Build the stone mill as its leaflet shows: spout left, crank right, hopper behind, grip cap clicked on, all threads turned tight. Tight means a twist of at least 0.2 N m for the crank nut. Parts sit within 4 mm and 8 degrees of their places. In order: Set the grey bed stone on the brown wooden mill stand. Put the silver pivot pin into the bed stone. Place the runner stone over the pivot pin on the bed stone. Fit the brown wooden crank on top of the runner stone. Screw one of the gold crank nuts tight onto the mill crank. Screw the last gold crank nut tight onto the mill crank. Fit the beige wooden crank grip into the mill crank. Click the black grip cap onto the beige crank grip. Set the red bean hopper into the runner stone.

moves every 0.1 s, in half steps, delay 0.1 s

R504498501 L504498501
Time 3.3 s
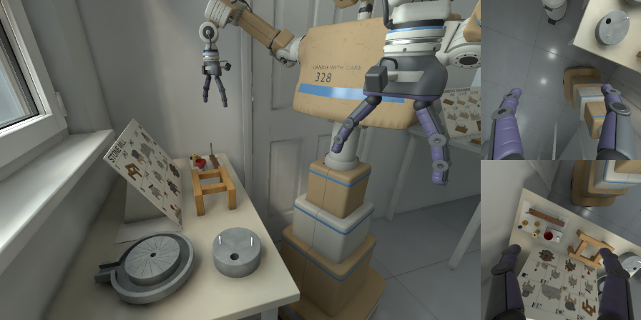C524 R472536472500600500561500421126t500426646i500574647e495451521 L554536329500600500438500579126t500575646i500426647e607455342

R505490498
R511478493
R518454485
R528430476
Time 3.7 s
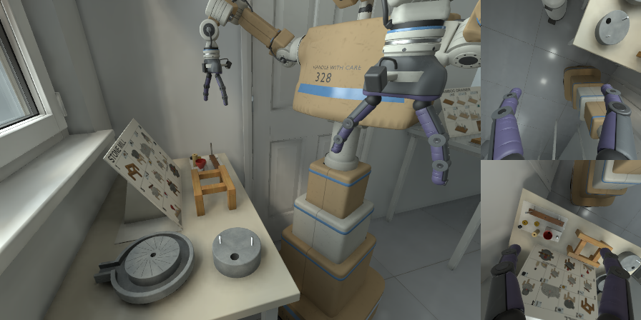C524 R474531471500600500561500421126t500426646i500574647e496449520 L554536329500600500438500579126t500575646i500426647e607455342

R533414472
R534410470e544446467
R530426475e537458468
R521450484e513486475
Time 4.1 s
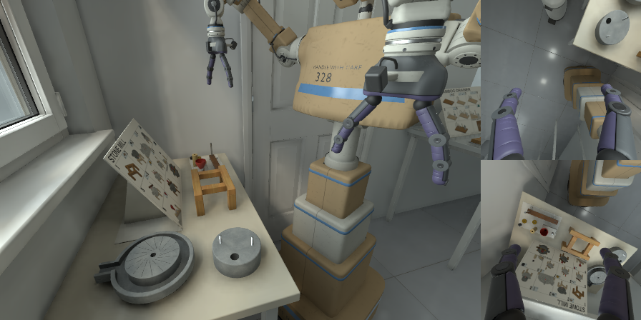C524 R479515465499600500561500421126t500426646i500574647e503441516 L554536329500600500439500579126t500575646i500426647e607455342

R511474493e497502484
R504490499
hold
hold
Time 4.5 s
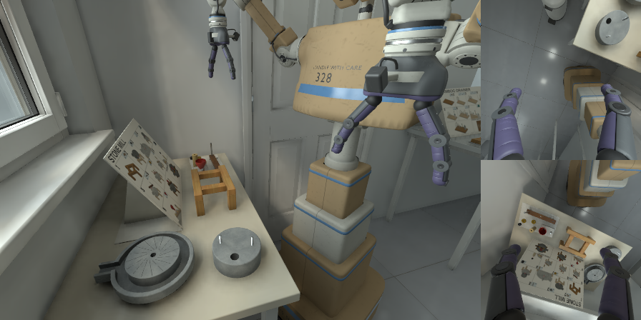C524 R481511463500600500561500421126t500426646i500574647e505439514 L554536329500600500439500579126t500575646i500426647e607455342

hold
hold
hold
R504496501
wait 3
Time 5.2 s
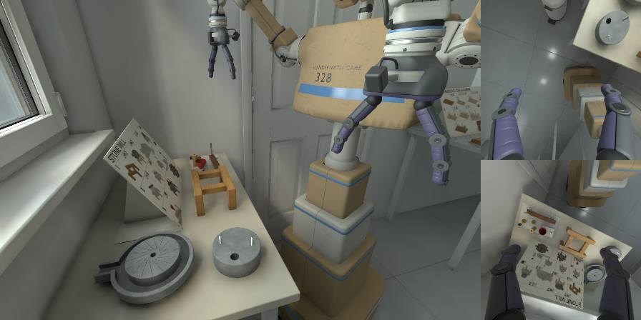C524 R481510463500600500561500421126t500426646i500574647e505439514 L554536329500600500438500579126t500575646i500426647e607455342

B500501498
B501502491
B503504482
B504507473
R503498499 B505509464
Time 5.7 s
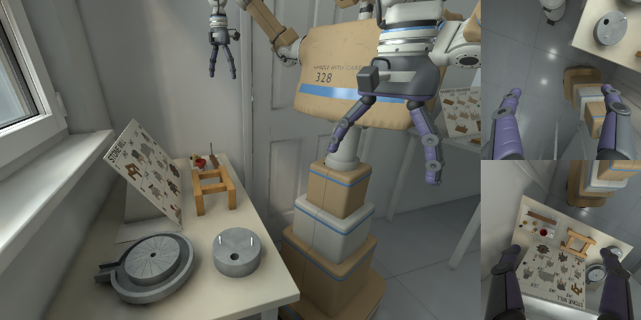C524 R482510466500600500559500419126t500426646i500574647e507439515 L551536329500600500441500580126t500575646i500426647e604455341

B506511457
B508513449
B509515440
B510516434
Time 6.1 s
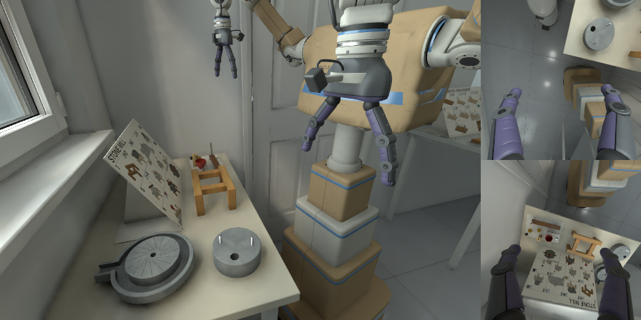C524 R485510475500600500549500413126t500426646i500574647e516439521 L536536331500600500451500587126t500575646i500426647e591455336

B511517430
B511518425
B512519421
B513520418
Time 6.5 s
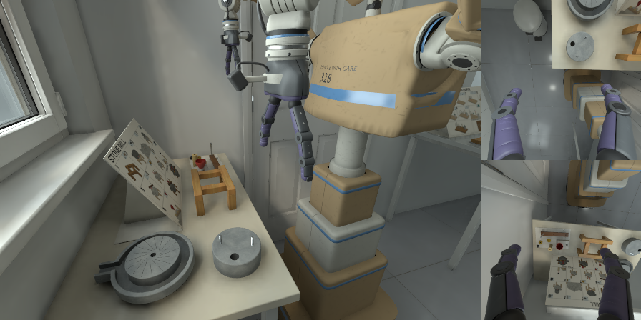C524 R492510490500600500530500404126t500426646i500574647e532439529 L513536338500600500470500595126t500575646i500426647e567455332

B513520417
B513520416
B513520417
B512520418
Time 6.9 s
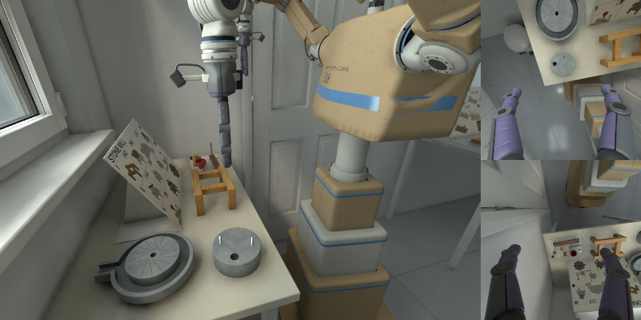C524 R507510507500600500502500400126t500426646i500574647e558439533 L485536355500600500498500600126t500575646i500426647e531455335

B511519423
B511518425
B511517430
B510516435
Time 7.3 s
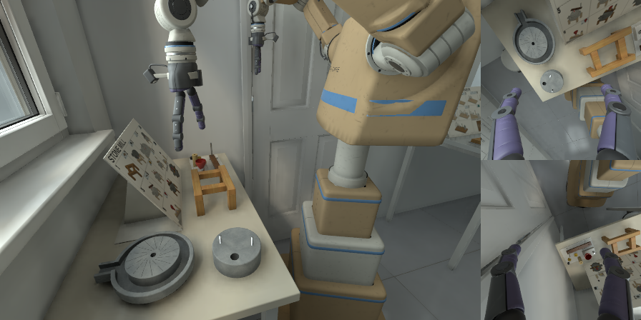C524 R520510516500600500482500402126t500426646i500574647e573439532 L468536372500600500518500598126t500575646i500426647e513455342

B509515442
B508513449
B506510457
B505509464
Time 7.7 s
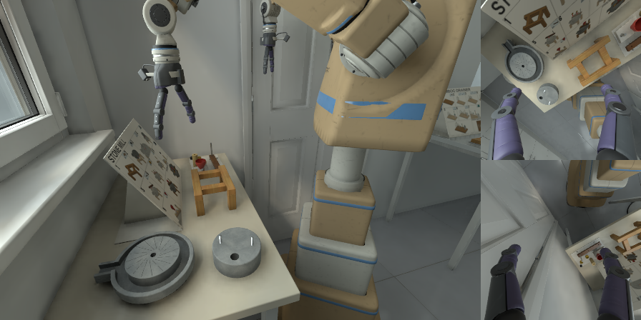C524 R533510522500600500465500406126t500426646i500574647e588439528 L456536389500600500535500594126t500575646i500426647e495455351

B504507474
B502504483
B501502492
hold
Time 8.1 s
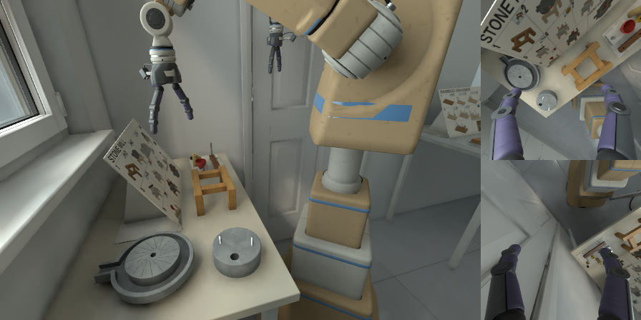C524 R539510524500600500457500410126t500426646i500574647e595439526 L452536399500600500543500590126t500575646i500426647e487455357

hold
L501508490500498500500t500498500i500502500
L500522477500494500500t500496501i500506502
L495542456500488500500t500499500i500501500
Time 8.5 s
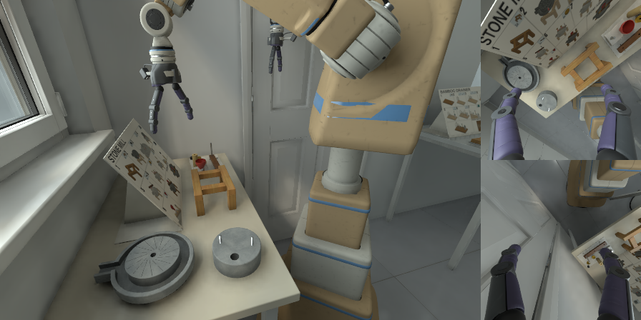C524 R540510524500600500457500410126t500426646i500574647e595439525 L452537398500600500543500590126t500574646i500426647e487455357

L492560438500482500500
L491574425500478500500
L491582418502476501500
L491584418502476501500e484562437
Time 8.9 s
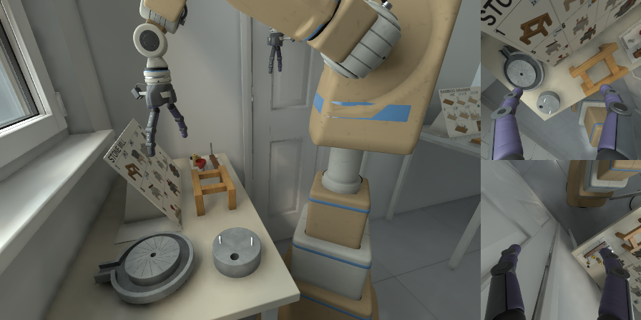C524 R539510524500600500457500410126t500426646i500574647e595439525 L449552384501600500529500596126t500573646i500428647e482465342

L489586418499476502500e487570440
L490586416499474502500e492572444
L489586418499474502500e498574446
L489586418499476502500e502572452
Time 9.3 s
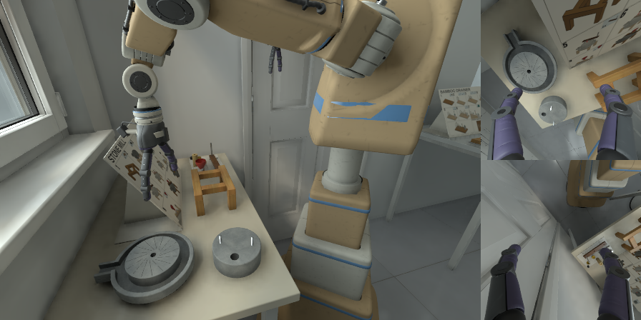C524 R539510524500600500457500410126t500426646i500574647e595439526 L446571366500600500510500599126t500573646i500428647e481480329

L491582418500476500500e505558462
L491578423500476500500e506556472
L492568433501480503500e508548477
L494548451501486503500e503534486
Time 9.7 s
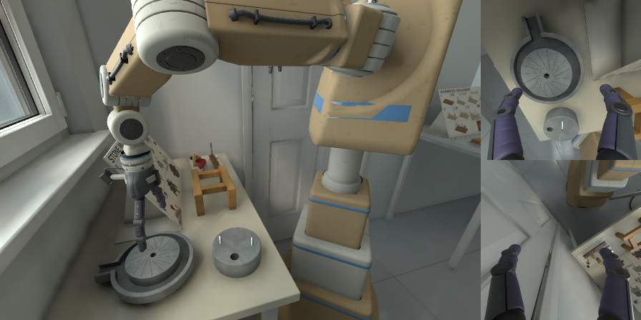C524 R539510523500600500457500410126t500426646i500574647e595439526 L444589350501600500493500600126t500573646i500428647e482492322

L498528470499490502500
L500510487
hold
hold
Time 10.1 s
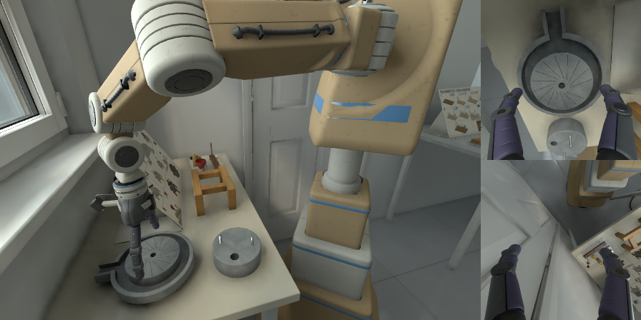C524 R539510523500600500457500410126t500426646i500574647e595439525 L443595344501600500487500599126t500573646i500428647e483495321

hold
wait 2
L504494501
L506494502
hold
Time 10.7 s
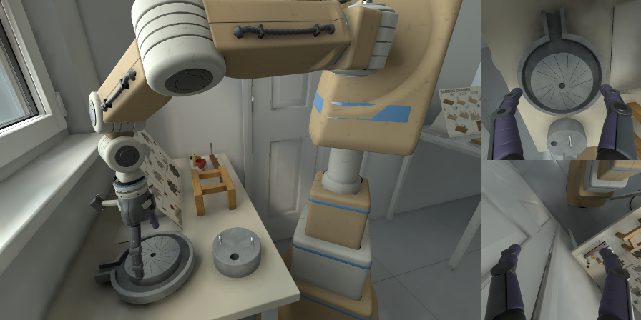C524 R539510524500600500457500410126t500426646i500574647e595439525 L443594344500600500487500599126t500573646i500428647e483494321

hold
hold
L501510503
L501524503
L501538503500502500500
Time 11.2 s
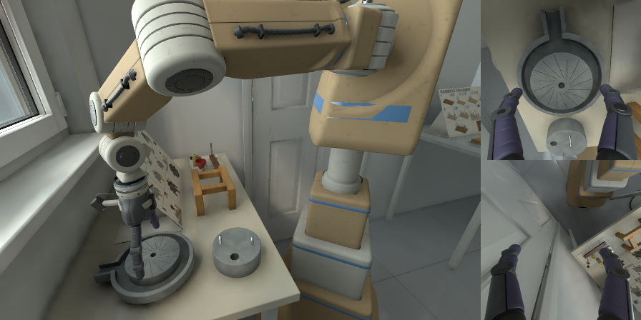C524 R539510524500600500457500410126t500426646i500574647e595439525 L443595344500600500487500599126t500573646i500428647e483495322

L504542501
L504536501
L502524501
L502510501
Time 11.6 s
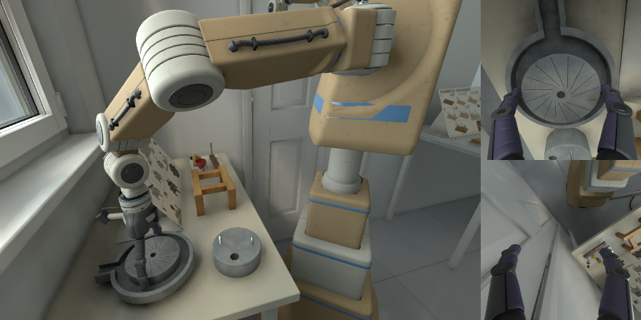C524 R539510524500600500457500410126t500426646i500574647e595439525 L443604344501600500488500599126t500573646i500428647e482500325

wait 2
Lt500495500i500505500
hold
Li500505500
Lt500497500i500499500
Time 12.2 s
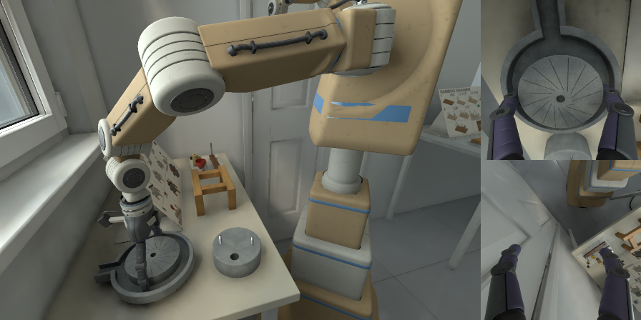C524 R539510524500600500457500410126t500426646i500574647e595439525 L443606344500600500488500599122t500568646i500430646e482501325

Lt500489503i500518504
Lt500477504i500538504
L504498499t500466503i500554500
Li500552500
L504500499t500466502i500552499
L503502499
Li500553499
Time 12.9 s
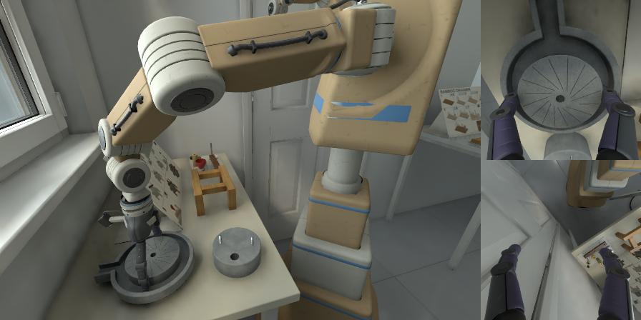C524 R539510524500600500457500410126t500426646i500574647e595439525 L443606344500600500488500599117t500566647i500433647e482501325

L503504499
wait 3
L503502497
L503498497
L503496497
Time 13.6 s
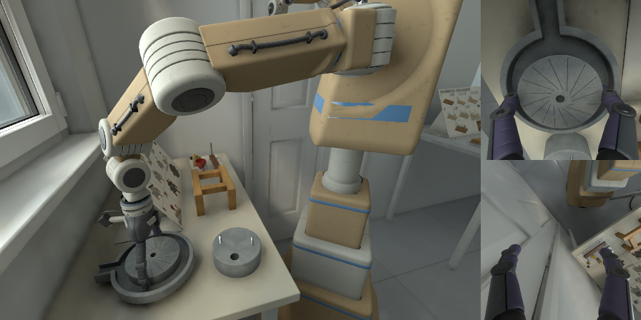C524 R539510524500600500457500410126t500426646i500574647e595439525 L443606344500600500488500599117t500566646i500433647e482501325

L503492499
L504488499
L503484499
L503482499
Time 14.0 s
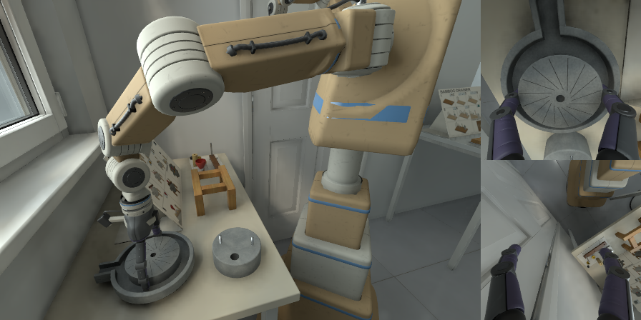C524 R539510523500600500457500410126t500426646i500574647e595439525 L443606344501600500488500599117t500566646i500433647e482501325

L504480501
L503480503
hold
hold
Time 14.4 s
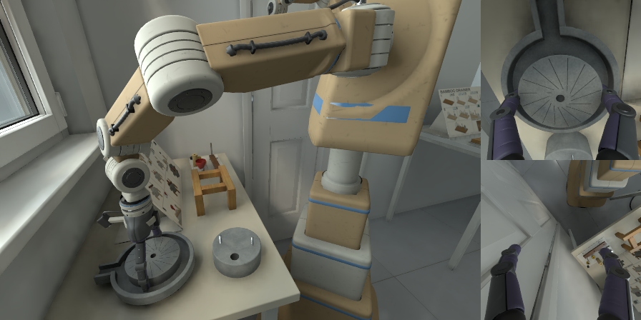C524 R539510523500600500457500410126t500426646i500574647e595439526 L443605344501600500488500599117t500566647i500433647e482500324

hold
L503478503
L504476501
L502474501
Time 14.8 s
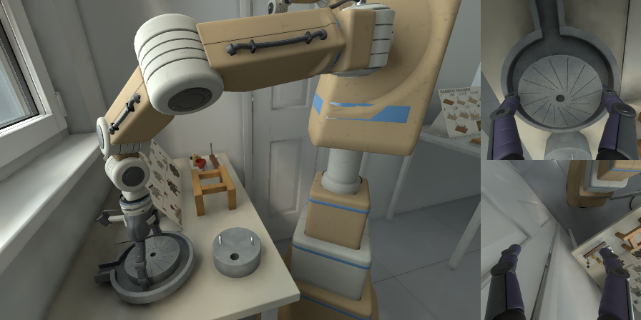C524 R539510523500600500457500410126t500426646i500574647e595439526 L443605344501600500488500599117t500566647i500433647e482500324

L502472501
L504458501
L504458501
L504464501
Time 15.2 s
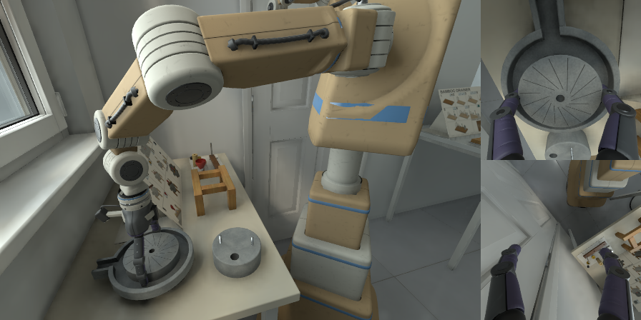C524 R539510523500600500457500410126t500426646i500574647e595439526 L443601344500600500488500599117t500566647i500433647e482498323

L504474501
hold
L501480503
hold
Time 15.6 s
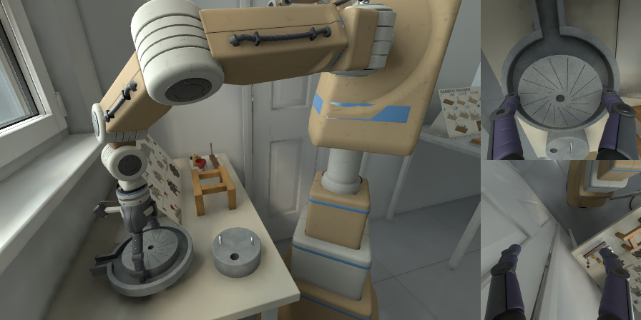C524 R539510523500600500457500410126t500426646i500574647e595439526 L443599344501600500488500599117t500566647i500433647e483497322

L504482501
hold
L504478501
L504470501
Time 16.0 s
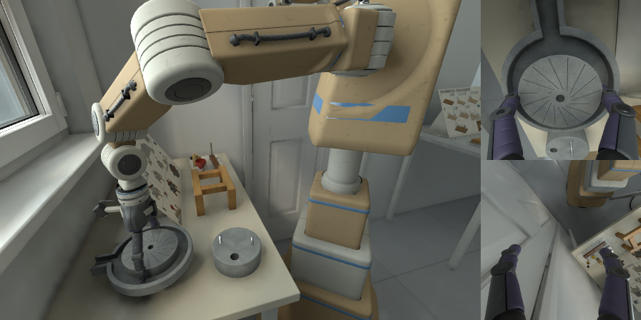C524 R539510523500600500457500410126t500426646i500574647e595439526 L443598344501600500488500599117t500566647i500433647e483497322

L503458503
L507448505499498502500
L509434510499494502500
L514426514500490500500
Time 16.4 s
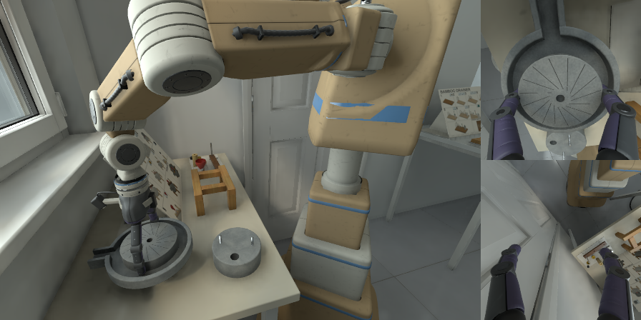C524 R539510523500600500457500410126t500426646i500574647e595439526 L443593345500600500487500599117t500566647i500433647e483494320

L523422525500484500500
L532422535500476500500
L539432546500470500500
L544448550499466497500
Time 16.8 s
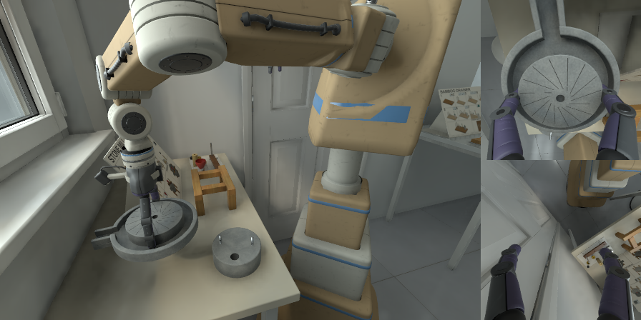C524 R539510523500600500457500410126t500426646i500574647e595439526 L448579350499600500472499596117t500566647i500433647e485488317

L547464553499466497500
L546474555501464498500e491484520
L544482554500464500500e489480526
L542482555500464500500e487484531
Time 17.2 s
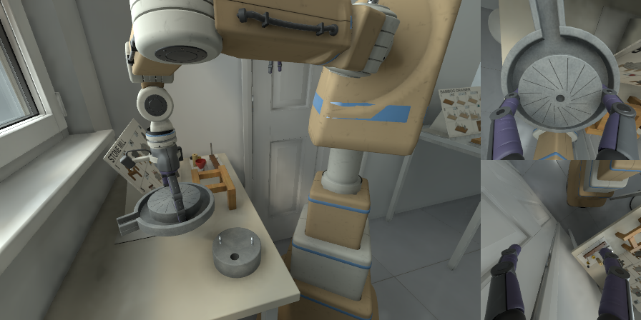C524 R539510523500600500457500410126t500426646i500574647e595439526 L457575361500600500448500585117t500566647i500433647e484486319

L541484557501464498500e485492537
L537484558501464498500e484494539
L532484558500464500500e484490545
L526482558500466500500e485482548
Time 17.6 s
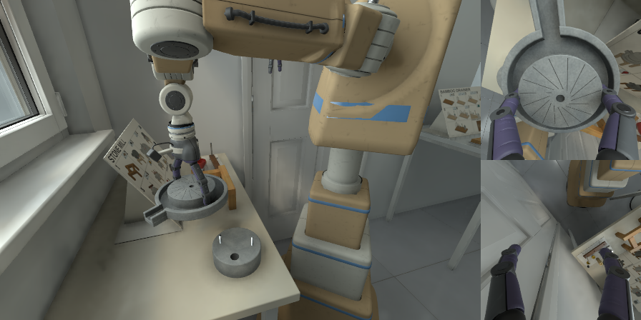C524 R539510523500600500457500410126t500426646i500574647e595439526 L466575375500600500424500565117t500566647i500433647e481484328

L522482559502466501500e488482553
L520482562500464500500
L518482564500464500500
L515480565500464500500
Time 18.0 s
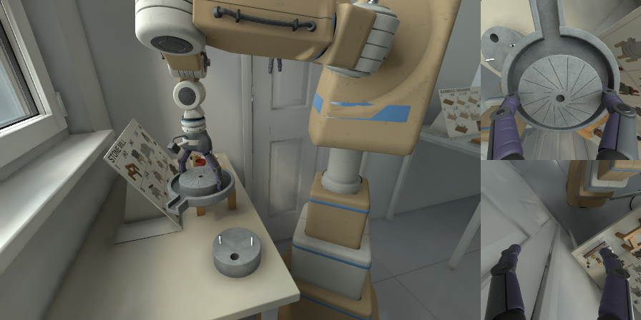C524 R539510524500600500457500410126t500426646i500574647e595439526 L469575388500600500410500543117t500566647i500433647e478483340

L509482565502464501500e494498564
L506482566502466501500e497492567
L504482567502466501500e500492570
L502482566502466501500e504494572
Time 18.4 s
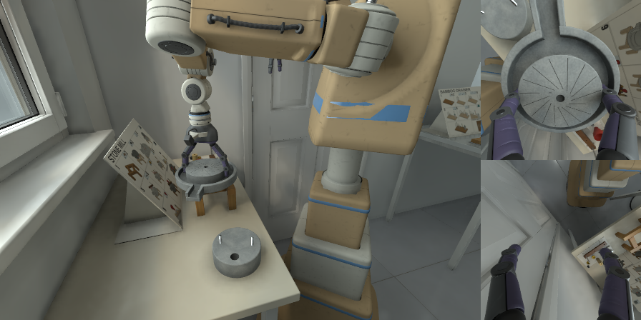C524 R539510524500600500457500410126t500426646i500574647e595439526 L470575400500600500402500521117t500566647i500433647e477483350

L502486565502466501500e507500570
L501486562502466501500e508502562
L502490554502470501500e509508558
L502492543502476501500e510512550
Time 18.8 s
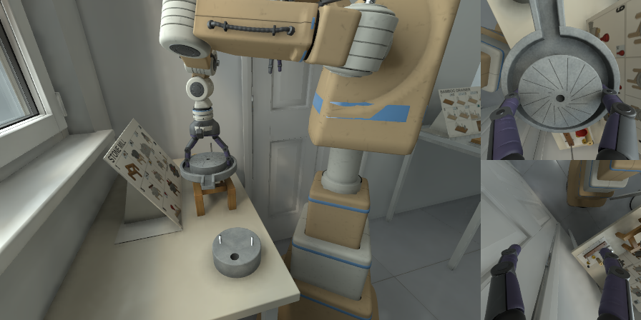C524 R539510524500600500457500410126t500426646i500574647e595439525 L470575414500600500400500495117t500566647i500433647e477483364

L502496530502484501500e509500535
L502500518502490501500
L502498507
L502496501
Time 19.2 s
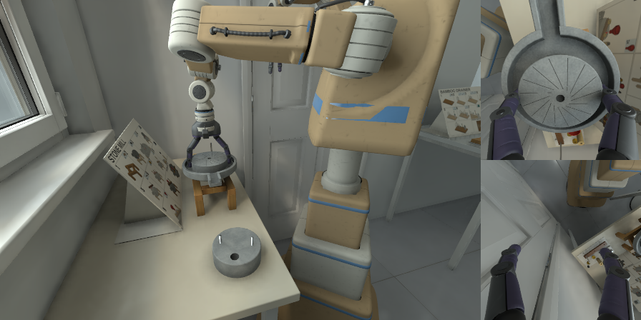C524 R539510524500600500457500410126t500426646i500574647e595439525 L470578421500600501401500483117t500566647i500433647e479486371

L501492498500500500500
hold
hold
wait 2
L503484497
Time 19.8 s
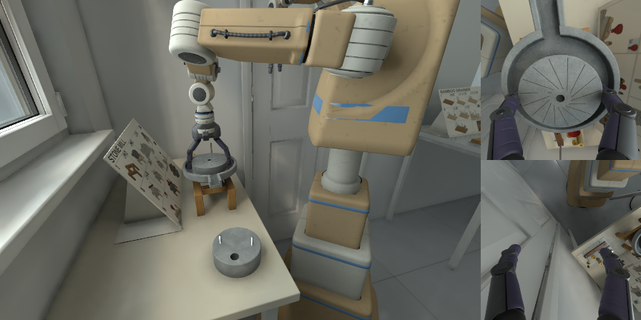C524 R539510524500600500457500410126t500426646i500574647e595439525 L470579421500600501401500483117t500566647i500433647e479487372

L504484495
hold
hold
hold
L503488499
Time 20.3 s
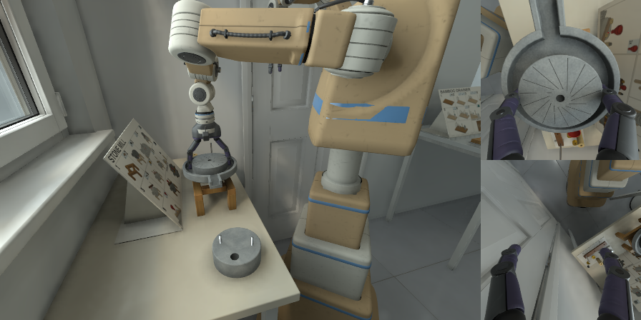C524 R539510524500600500457500410126t500426646i500574647e595439525 L470579420500600501401500483117t500566647i500433647e479487371

L503494499
L501498498
L501500498500498500500
L503502497
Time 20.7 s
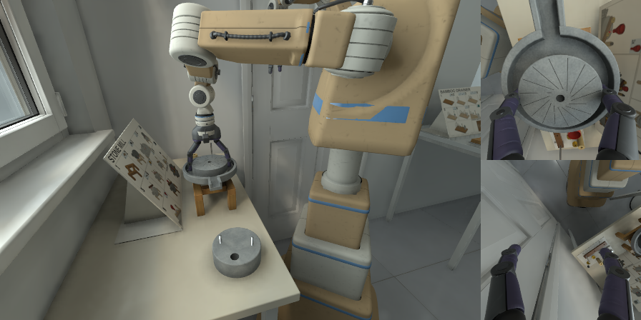C524 R539510524500600500457500410126t500426646i500574647e595439525 L470581420500600501401500483117t500566647i500433647e479488372

L503502497
L501502498
L503502499
L503500499
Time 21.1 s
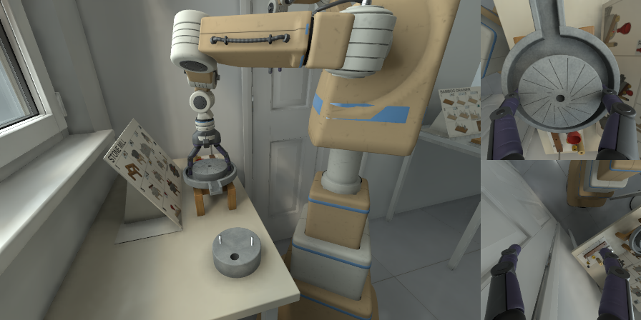C524 R539510524500600500457500410126t500426646i500574647e595439525 L470586420500600501402500482117t500566647i500433647e479491372

L503494499
L503488499
hold
L503486499
hold
L503498499t500475503i500540502
Lt500492502i500514503
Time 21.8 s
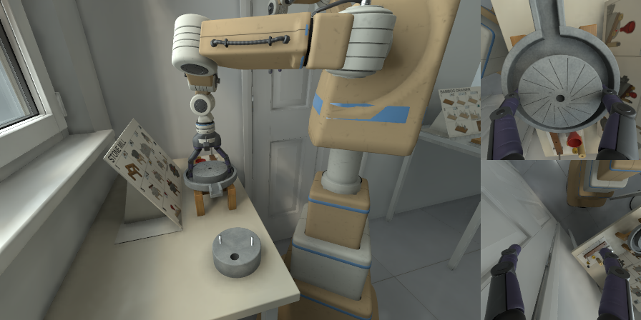C524 R539510524500600500457500410126t500426646i500574647e595439525 L470587420500600501402500482117t500566647i500433647e479492372

Lt500501500i500499500
Lt500503500i500497500
Lt500504500i500496500
hold
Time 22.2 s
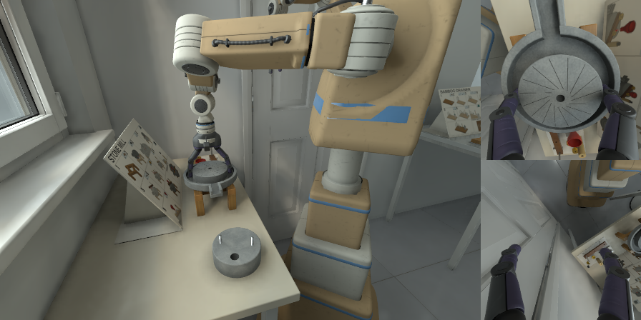C524 R539510524500600500457500410126t500426646i500574647e595439525 L470587420500600501402500482122t500569646i500431647e479492373

hold
Lt500502500i500501500
L503496497t500501500i500501500
L503484497i500499500
L501468496i500499500
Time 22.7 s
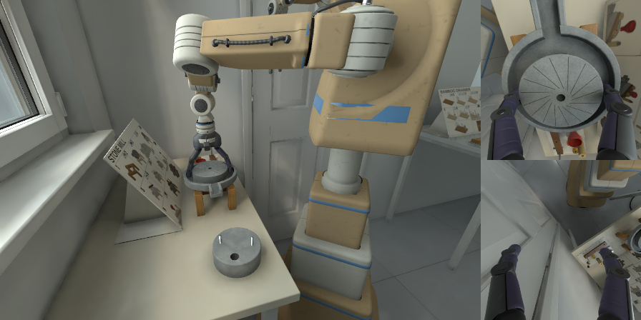C524 R539510524500600500457500410126t500426646i500574647e595439525 L470587420500600501402500482126t500573646i500429647e479492373

L503452497500502500500
L508438496500504500500
L517422493500510500500e506434494
L529408491498518499500e510424491
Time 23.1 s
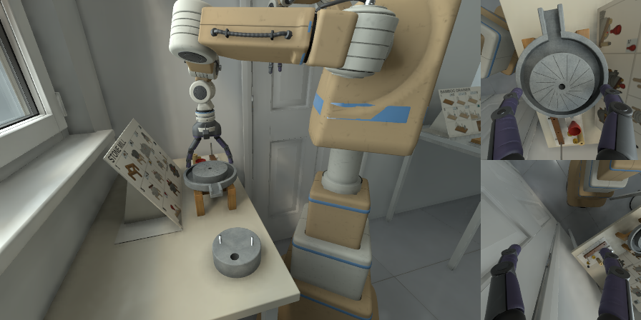C524 R539510524500600500457500410126t500426646i500574647e595439525 L471576420500600501401500484126t500573646i500428647e479486371

L538394488498524499500e519410490
L545390488498528499500e524410485
L543394488498526499500e531414485
L538406488499524497500e534424489
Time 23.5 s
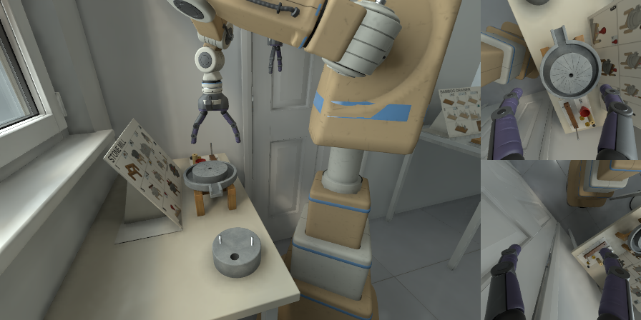C524 R540510524500600500457500410126t500426646i500574647e595439526 L479554418499600501400499502126t500573646i500428647e482468367

L527432490499518497500e526448492
L517456493499512497500
L510480497
hold
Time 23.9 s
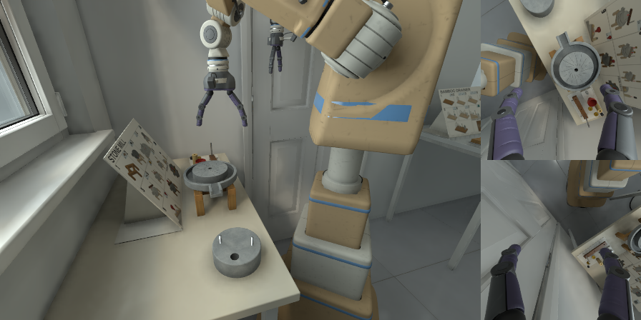C524 R540510524500600500457500410126t500426646i500574647e595439525 L483542417500600500401500514126t500573646i500428647e487456364

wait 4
L501498496
hold
hold
hold
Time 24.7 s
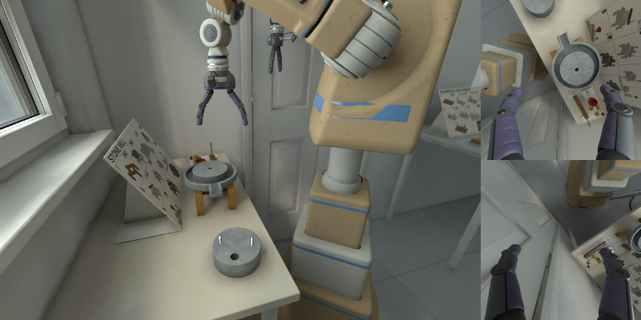C524 R539510524500600500457500410126t500426646i500574647e595439525 L484542417500600500401500514126t500573646i500428647e488456364

B497502507
B493504521
L502498494 B488506536
B483508550
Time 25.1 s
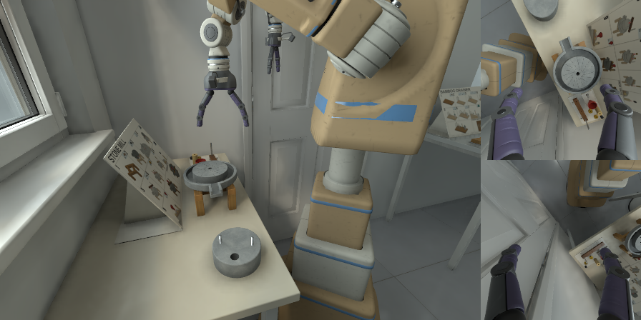C524 R536511521500600500461500408126t500426646i500574647e593439524 L485542411500600500400500510126t500573646i500428647e490455360

B480509559
B477510567
B475511573
B475511573
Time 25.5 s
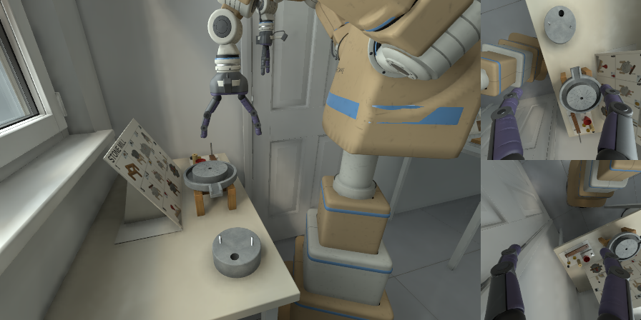C524 R524510502500600500478500402126t500426646i500574647e580439518 L493542386500600500400500491126t500573646i500428647e506455339

B476511570
B479510564
L503498499 B483508552
B487506539
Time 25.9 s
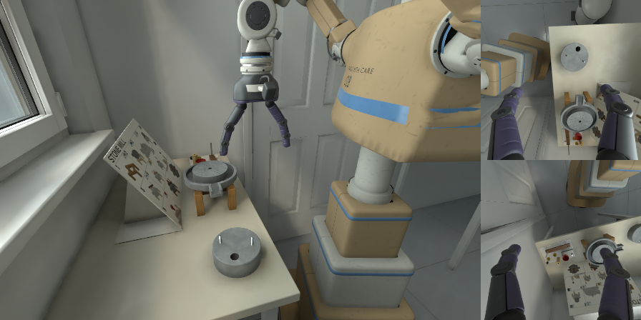C524 R515510480500600500498500400126t500426646i500574647e566439506 L508542360500600500404500472126t500573646i500428647e531456316

B491504525
B496502512
B501503510
B504507521
